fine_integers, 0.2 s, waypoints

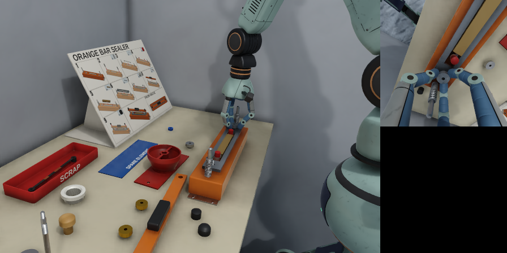R 342 -124 79, 0 0 -100, 99 17 0, 20, tips 0 -19 147, 15 9 146, -16 9 147. Base. Camera 51 748 437, 42 -82 -38, -88 -48 7
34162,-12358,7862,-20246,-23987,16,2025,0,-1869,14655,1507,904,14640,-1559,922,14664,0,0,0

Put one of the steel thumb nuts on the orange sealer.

34153,-12356,7862,-20231,-23996,12,2590,0,-2210,14662,1841,1119,14649,-1883,1142,14677,-7,4,0
